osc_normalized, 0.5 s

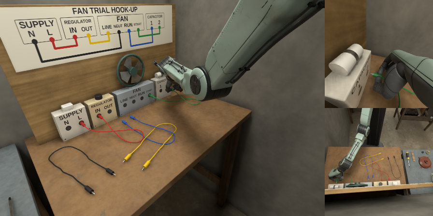R 775 -240 46, 44 3 -90, 7 -100 0, 0, tips 23 41 128, 25 67 131, 8 54 76, -13 52 67. Base. Camera -18 317 465, 75 -46 -48, -54 -84 -4

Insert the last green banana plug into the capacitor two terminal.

[0.040, 0.010, -0.005, 0.000, 0.000, 0.000, 1.00, 0.000, 0.000, 0.000, 0.000, 0.000, 0.000, 0.000, 0.000, 0.000, 0.000, 0.000, 0.000, 0.000, 0.000, 0.000]
